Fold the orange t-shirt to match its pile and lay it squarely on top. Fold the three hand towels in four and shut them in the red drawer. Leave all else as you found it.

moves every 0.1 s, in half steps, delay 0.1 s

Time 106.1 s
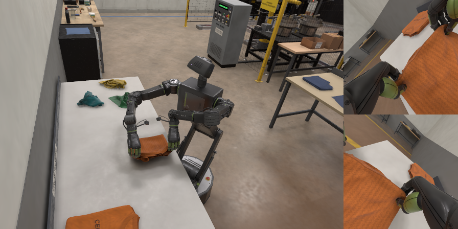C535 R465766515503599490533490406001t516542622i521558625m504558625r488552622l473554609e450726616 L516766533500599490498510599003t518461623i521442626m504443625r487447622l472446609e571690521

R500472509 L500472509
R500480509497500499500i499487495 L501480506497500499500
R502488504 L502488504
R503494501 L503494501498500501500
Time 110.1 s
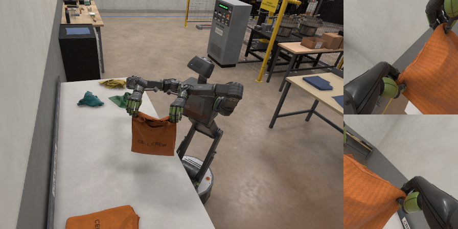C535 R462697525492580441490440421000t516543622i521558625m504558625r488552622l473554609e443707636 L516697518492580440540557571002t519460623i521441626m504443625r487449622l472447609e600655535

R512494493496522502500 L499494452498522501500e547522473
R512494493498522501500 L499492452496522502500
R514494492498522501500 L499496452496522502500
R512494493496522502500 L497496453497522503500
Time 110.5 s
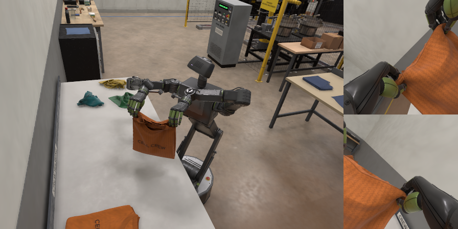C535 R463696523482579441477438425000t516543622i521557625m504558625r488552622l473554609e444705631 L515697507482579441551559563002t519459623i521441626m504443625r487449622l472447609e610660528

R511496491496522502500e512482468 L495496454497522503500
R511496491498522501500e513484466 L493496455498522501500
R512496493499522503500e514488463 L494496457498522501500
R512498493499522503500 L492496458499522503500
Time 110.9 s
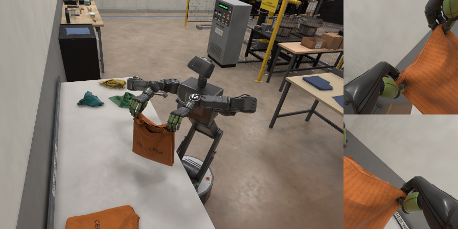C535 R465696520471577443465436432000t515543622i520557625m504558625r488552622l473554609e446702624 L513696496471577444561560551002t520459623i521441626m504443625r487449622l472447609e618667523

R512498493500522500500 L491498460499522503500
R515498494500522500500 L491498460498522501500e516518491
R516498493500522500500 L489496461500522500500
R517498495500522500500 L489494465501522502500
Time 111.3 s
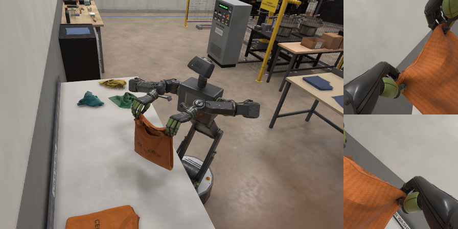C535 R467696519461577449454436439000t515543622i520557625m504558625r488552622l473554609e451700616 L511696486462577448569561540002t520459623i521441626m504443625r487449622l472447609e623673520

R514498496500518500500 L492496471501518502500
R510498498500512500500 L495498478498512501500
R504498500500506500500 L496496491498506501500
Lt498481492
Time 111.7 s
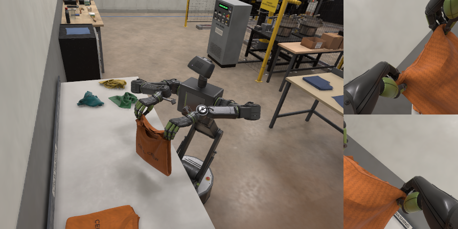C535 R470696517455577454446436445000t515543622i521557625m504558625r488552622l473554609e455697608 L509696479455577454573561531002t520459623i521441626m504444625r487449622l472447609e624675519

hold
R500496504
hold
hold
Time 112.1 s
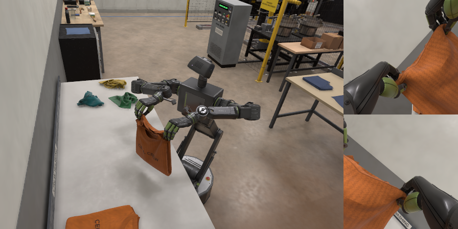C535 R470696517455576454446436446000t515543622i521557625m504558625r488552622l473554609e455697608 L508696479455577454573561530002t520459623i521441626m504444625r487449622l472447609e624675519

R497498503 L500498504
L498496505
L498496505500502500500
R500498504
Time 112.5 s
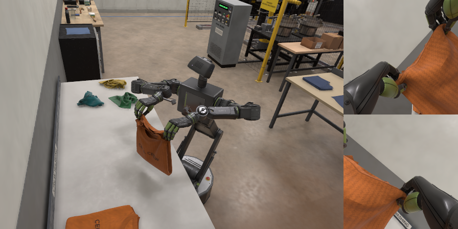C535 R469696517455577454446436446000t515543622i521557625m504558625r488552622l473554609e455697608 L508696479455577454573561530002t520459623i521441626m504444625r487449622l472447609e624675519

hold
hold
hold
hold
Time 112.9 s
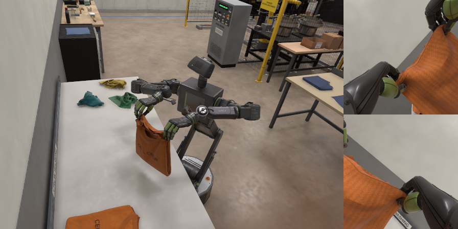C535 R469696517455577454446436446000t515543622i521557625m504558625r488552622l473554609e455697608 L508696479454577455573561530002t520459623i521441626m504444625r487449622l472447609e624675519

hold
hold
hold
hold
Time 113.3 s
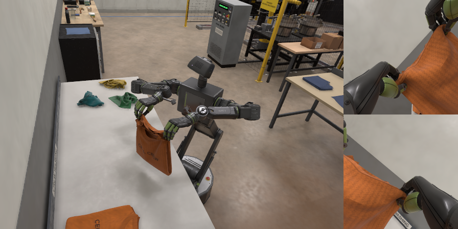C535 R469696517455577454446436446000t515543622i521557625m504558625r488552622l473554609e455697608 L508696479454577455573561530002t520459623i521441626m504444625r487449622l472447609e624675519

hold
B502502499
B505507496
B509514492
B514520489
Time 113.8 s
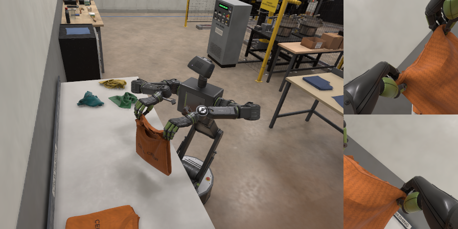C535 R469696517454576454446435446000t515543622i521557625m504558625r488552622l473554609e456697607 L508696479454577455574561529002t520459623i521441626m504444625r487449622l472447609e624675517

B518526486
B522532483
B526537480
B529542477
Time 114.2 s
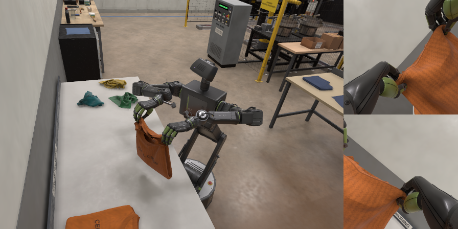C535 R469696509453577456444436448000t515543622i521557625m504558625r488552622l473554609e459697600 L506696469453577457575561526002t520459623i521441626m504444625r487449622l472447609e623675503

B532546475
B535549473
B537552471
B539554470
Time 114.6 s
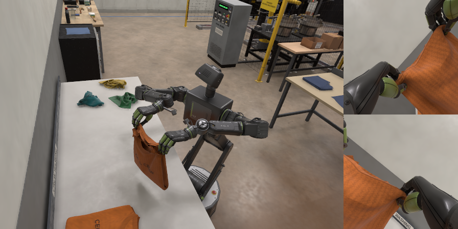C535 R468696494449576460440436452000t515543622i521557625m504558625r488552622l473554609e465697586 L502696451449577460576561521002t520459623i521441626m504444625r487449622l472447609e621675477

B540556469
B541558468
B542559468
B543559467
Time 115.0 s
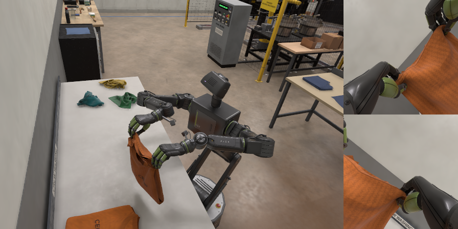C535 R465696475446577465436436458000t515543622i521557625m504558625r488552622l473554609e471697568 L495696430446577465578561514002t520459623i521441626m504444625r487449622l472447609e616675445

B542558468
B540556469
B539555470
B536552471
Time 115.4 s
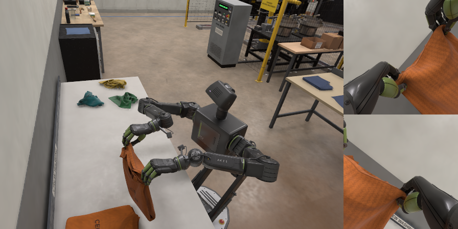C535 R460696456443577471432436464000t515543622i521557625m504558625r488552622l473554609e475697548 L486696408443577471579561506002t521459623i521441626m504444625r487449622l472447609e608675411

B534549473
B532545475
B529541478
Li499515495 B526536480
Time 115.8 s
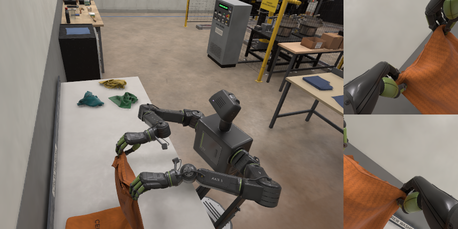C535 R455696441440576475430436470000t515543622i521557625m504558625r488552622l473554609e477697531 L477696391441577476579561499002t521459623i521441626m504444625r487449622l472447609e598675384

B522531483
B518525486
Lm500506498 B513519489
B509513493
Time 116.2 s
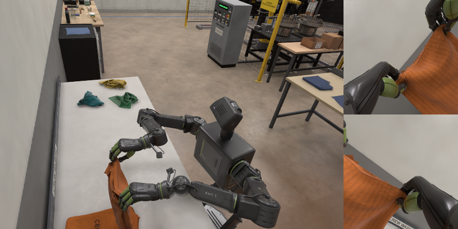C535 R451696432439577478428436474000t515543622i521557625m504558625r488552622l473554609e477697521 L470696381440577479579561496001t520459623i520441626m504444625r487449622l472447609e591675367

Li500515494 B504507496
Li500516494l500501500
Lt497480491
hold
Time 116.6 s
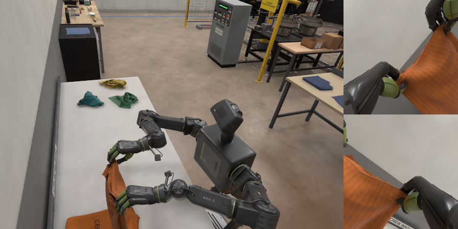C535 R450696430439577479428436475000t515543622i521557625m504558625r488552622l473554609e477697518 L467696378439577480579561494001t521459624i521442626m504444625r487449622l472447609e589675363

Lm500506497
hold
hold
hold
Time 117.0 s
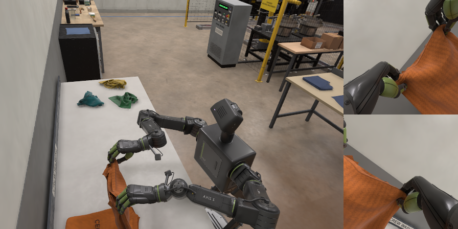C535 R450696430439577479428436475000t515543622i521557625m504558625r488552622l473554609e478697518 L467696378439577480579561494001t521459624i522442626m504445625r487449622l472448609e589675363

hold
R502498504 L502496504
hold
hold
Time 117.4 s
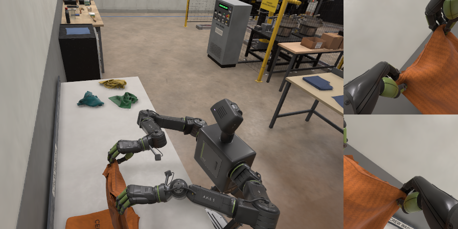C535 R450696430439576479428436475000t515543622i521557625m504558625r488552622l473554609e478697518 L467696378439577480579561494001t521460624i522442626m504445625r487449622l472448609e589675363

hold
hold
hold
hold
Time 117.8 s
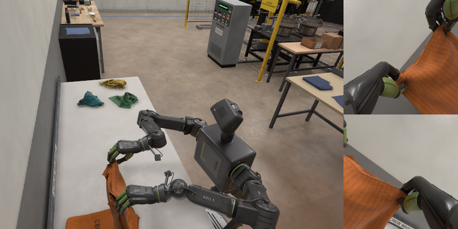C535 R450696430439577479428436475000t515543622i521557625m504558625r488552622l473554609e477697518 L467696378439577480579561494001t521460624i522442626m504445625r487449622l472448609e589675363

hold
hold
hold
hold
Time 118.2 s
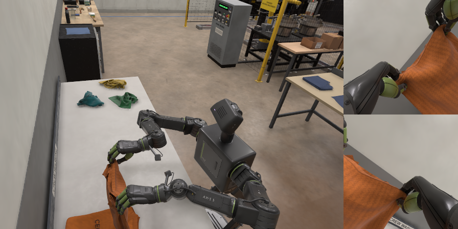C535 R450696430439577479428436475000t515543622i521557625m504558625r488552622l473554609e477697518 L467696378439577480579561494001t521460624i522442626m504445625r487449622l472448609e589675363

hold
hold
B503500500
B511498500
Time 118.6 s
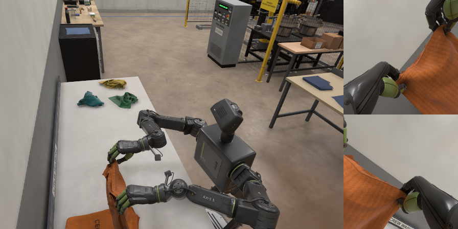C535 R450696430439576479428436475000t515543622i521557625m504558625r488552622l473554609e477697518 L467696378439577480579561494001t521460624i522442626m504445625r487449622l472448609e589675363

B519497500
B520497500
B512499500
hold
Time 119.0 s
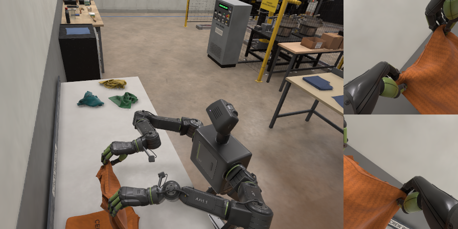C535 R442697427439577479427436475000t515543622i521557625m504558625r488552622l473554609e472698515 L459697375439577480579561494001t521460624i522442626m504445625r487449622l472448609e582675361

hold
hold
hold
hold
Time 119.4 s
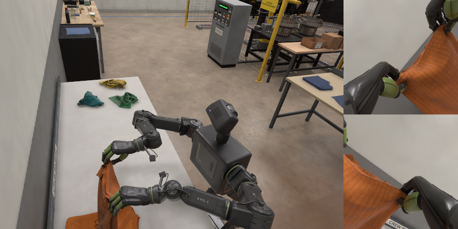C535 R444695428439576479428435475000t515543622i521557625m504558625r488552622l473554609e471697515 L462695376439576479579562494001t521460624i522442626m504445625r487449622l472448609e583675360

hold
hold
hold
hold
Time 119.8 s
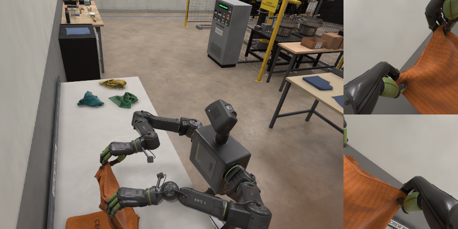C535 R442697427439577479427436475000t515543622i521557625m504558625r488552622l473554609e471698515 L460697375439577480579561494001t521460624i522442626m504445625r487449622l472448609e582675360

R503496503 L503496503
R498500501 L496500502
R488502497499500503500 L488500497499500503500
R477500493498500505500 L477500493498500505500
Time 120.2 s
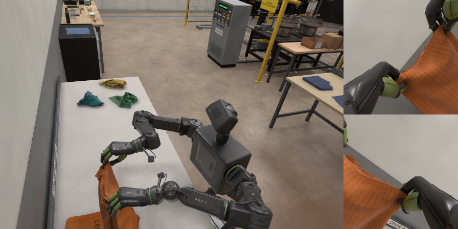C535 R443696427439576479428436475000t515543622i521557625m504558625r488552622l473554609e471698515 L460696375439577480579561494001t521460624i522442626m504445625r487449622l472448609e582675360

R467500489499502507500 L466500487497500508500
R460500485497502508500 L458500484497502508500
R456502484496500511500 L455502483498502510500
R456504484496500511500 L453502483498500510500
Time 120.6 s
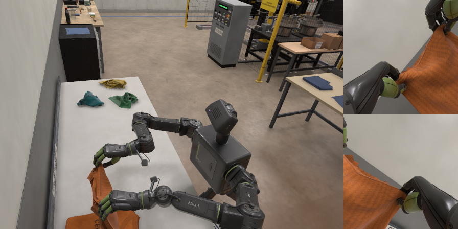C535 R434697423435573478431431477000t515543622i521557625m504558625r488552622l473554609e470699513 L452697372435573479576565492001t521459624i522442626m504445625r487449622l472448609e576678360

R456504484496500511500e500508489 L453504483496500511500
R456504484496500511500 L454502485496500511500
R455504487496502511500 L456504484496500511500
R458506488497502508500 L456504484497500512500
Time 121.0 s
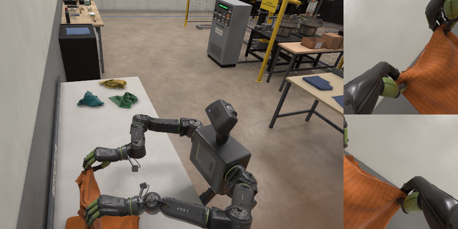C535 R425698419430568477436426478000t515543622i521557625m504558625r488552622l473554609e470702512 L442698368431568477571569491001t521459623i522442626m504445625r487449622l472448609e568683361

R457506486498500510500 L455506487497502512500
R457506486496500511500 L455506487498502510500
R455508487495500509500 L455506487498500510500
R453508488497500508500e504506483 L454506485497500508500
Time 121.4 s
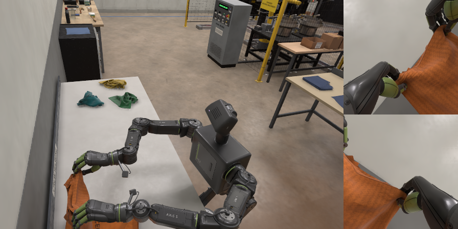C535 R414700415425562476441422481000t515543622i521557625m504558625r488552622l473554609e470705508 L431700363425562476566575489001t521459623i522442626m504445625r487449622l472448609e559691362

R451510489497500508500 L452510486497500508500
R451510489497500508500 L451510489497500508500
R453514488497500508500 L451514489497500508500
R454518490497500508500 L452514490498500510500
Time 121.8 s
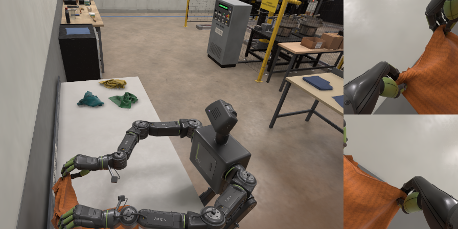C535 R403702412422558475445418482000t515543622i521557625m504558625r488552622l473554609e471707504 L420702360422558475562578487001t521459623i522441626m504445625r487449622l472448609e549697367

R459520492497500508500 L458518490500498509500
R466524493499500507500 L466522491499498507500
R473530492 L473528492
R478532494 L481532495499500503500
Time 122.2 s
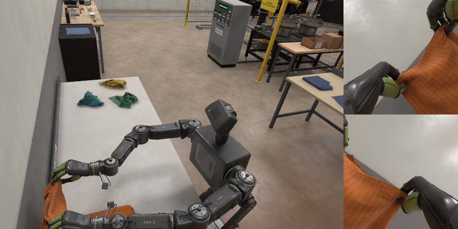C535 R394708409420553474449416483000t515543622i521557625m504558625r488552622l473554609e472711499 L410708357420554474558580486001t521459623i522441626m504445625r487449622l472448609e539705376

R488530497498500501500 L490530498
R496522500 L497524499
R501510502 L503510501
hold
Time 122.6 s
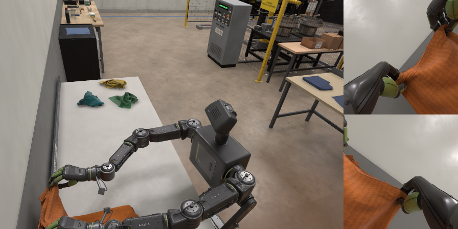C535 R391714408419553474449415484000t515543622i521557625m504558625r488552622l473554609e473715496 L407714356419553474558581486001t521459623i522441626m504445625r487449622l472448609e533710383

R503496503
hold
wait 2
L509498505
hold
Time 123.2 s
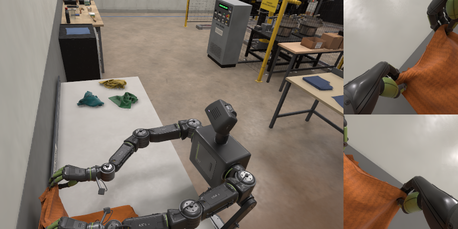C535 R391714408419553474450415484000t515543622i521557625m504558625r488552622l473554609e473715496 L407714356419553474558581486001t521459623i522441626m504445625r487449622l472448609e533710383

hold
L508496503
hold
hold
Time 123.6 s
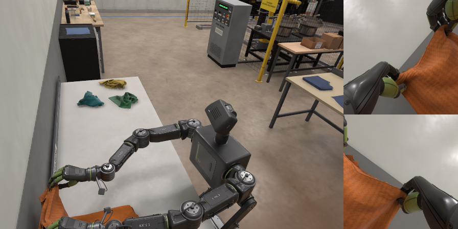C535 R391714408419553474450415484000t515543622i521557625m504558625r488552622l473554609e473715496 L408714356419553474558581486001t521459623i522441626m504445625r487449622l472448609e534710382

hold
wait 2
R507500512 L508504514
R511504521e492498521 L515506524
R522510525 L527512525
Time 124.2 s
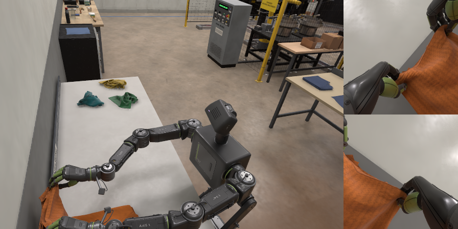C535 R391714409419553474450415484000t515543622i521557625m504558625r488552622l473554609e473715497 L408714357419553474558581486001t521459623i522441626m504445625r487449622l472448609e535711381

R534514522501500497500 L536516523499500498500
R540522517 L542522516501500497500
R541526513501500497500 L542526512501500497500
R540528511500500496500 L542530510500502496500
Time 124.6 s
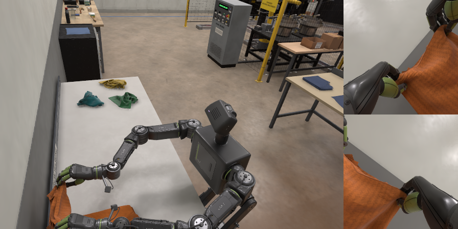C535 R397718413420554474449416483000t515543622i521557625m504558625r488552622l473554609e471716505 L414718361420554474559580487001t521459623i522441626m504445625r487449622l472448609e542719371

R541528508502500495500 L541528513502502495500e532516473
R540526511502502495500 L542526512e533518475
R541526513 L542524512501500497500e534524478
R541528513500500496500 L541528513502500495500
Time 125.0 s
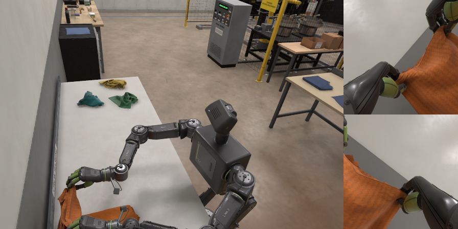C535 R406724415422557475446418483000t515543622i521557625m504558625r488552622l473554609e470719509 L423724363421556475561579487001t521459623i522441626m504445625r487449622l472448609e551725365

R541526513502500495500 L539526514502500495500
R539526514502500495500 L539528514500500496500
R538528512 L541530513500500496500
R538528512501500497500e500508509 L538530512
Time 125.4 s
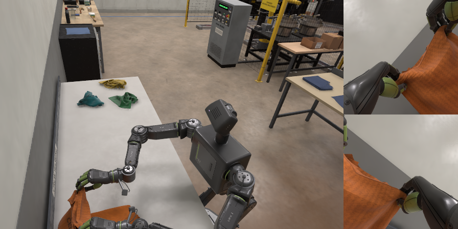C535 R413730418423559475444419482000t515543622i521557625m504558625r488552622l473554609e470723512 L430730366423559475563577488001t521459623i522441626m504445625r487449622l472448609e558730361

R540530511502500495500 L537528510503500497500
R537528510 L538530512502502495500
R535532511500500496500 L538530512
R535532511502500495500 L536532513500500496500
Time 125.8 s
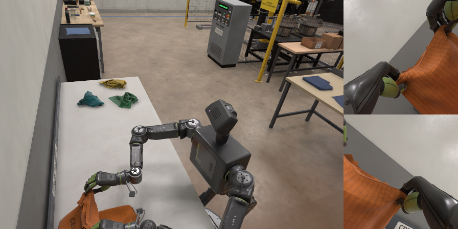C535 R422738420425562476441421481000t515543622i521557625m504558625r488552622l473554609e470725514 L439738368425562476565575489001t521459623i522441626m504445625r487449622l472448609e565735358

R535532511 L535530511
R535530511501500497500 L535530511501500497500
R536532513501500497500 L535532511502500495500
R535532511501500497500e503514501 L535532511e528512494
